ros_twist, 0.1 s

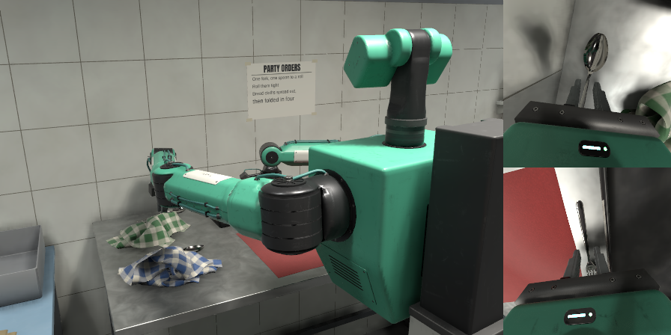R 625 -48 29, -1 0 -100, 100 -7 -1, 26. L 879 250 24, 26 1 -96, -96 -6 -26, 24. Base. Camera -508 642 567, 85 -46 -27, -48 -87 -3

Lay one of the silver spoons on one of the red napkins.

right_twist: {linear: {x: 0.000, y: -0.001, z: -0.041}, angular: {x: 0.00, y: 0.00, z: 0.00}}
right_gripper: {position: 0.026}
left_twist: {linear: {x: -0.004, y: 0.005, z: -0.003}, angular: {x: 0.00, y: 0.00, z: 0.00}}
left_gripper: {position: 0.024}
cmd_vel: {linear: {x: 0.000, y: 0.000}, angular: {z: 0.00}}
